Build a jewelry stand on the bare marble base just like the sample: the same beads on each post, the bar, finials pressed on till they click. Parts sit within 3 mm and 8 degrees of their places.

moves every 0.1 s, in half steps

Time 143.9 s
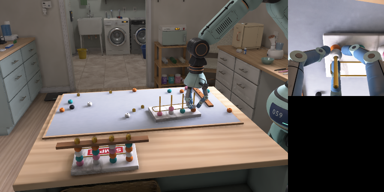C522 R552615498500600500404500527028t500478647i519511647m481511647e619498510

Rt500494500
Ri502502500m498501500
R500484500
R500458500
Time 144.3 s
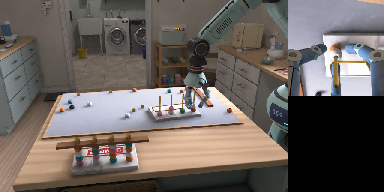C522 R552614498500600500404500527040t500472647i524514646m476514646e620497510

R500432500
R503414500
R501410502
R500420500
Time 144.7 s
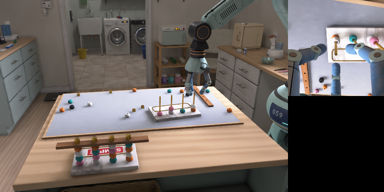C522 R552596499500600500404500527040t500472647i524514646m476514646e627491512

R500448500
R499476498
hold
hold
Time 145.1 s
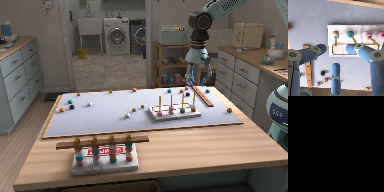C522 R552589498500600500404500527040t500472647i524514646m476514646e629489512

hold
Rt500497501i502501501m498501501
Rt500485504i513507504m487508504
Rt500467504i530517504m470517504
Rt500458500i538522500m463522500
